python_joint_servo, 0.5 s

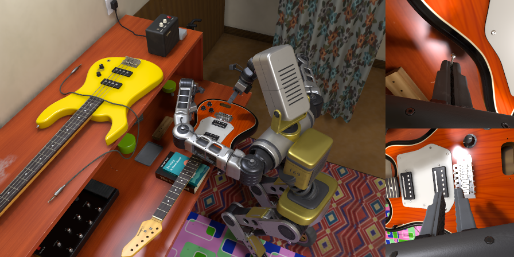R joints 85 54 -64 127 -87 80 -123, 387 -110 170, 28 42 -86, 34 -88 -32, 14. L joints 92 11 -87 66 -90 93 -59, 528 37 73, 0 0 -100, -92 40 0, 2. Torso joints 222. Base. Camera -360 962 1368, 47 -50 -73, -75 -66 -3
right.servo_j([1.492, 0.950, -1.111, 2.224, -1.520, 1.400, -2.154])
right.gripper.move(0.014)
left.servo_j([1.601, 0.195, -1.527, 1.149, -1.563, 1.624, -1.031])
left.gripper.move(0.002)
torso.move(0.222)
base.move(0.000, 0.000, 0.000)

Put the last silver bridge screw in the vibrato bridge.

right.servo_j([1.284, 0.827, -1.061, 2.207, -1.865, 0.888, -2.065])
left.servo_j([1.539, 0.543, -1.303, 1.526, -1.368, 1.474, -0.757])
left.gripper.move(0.000)
